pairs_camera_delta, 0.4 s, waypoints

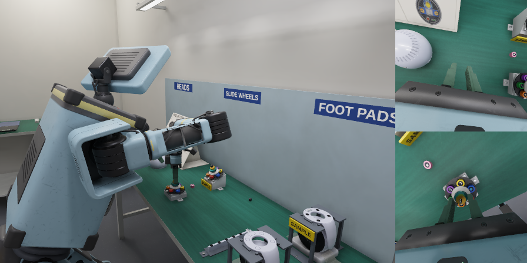R -102 216 1161, -1 97 25, 17 24 -96, 31. L -199 153 1374, 44 79 42, 43 22 -87, 23. Base. Camera 578, 1 -97 -24

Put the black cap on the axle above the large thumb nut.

R: position x=+65 y=-27 z=-19 rotation rx=+1.5 ry=-7.4 rz=-9.0 grip=-3 | L: position x=+0 y=+0 z=+0
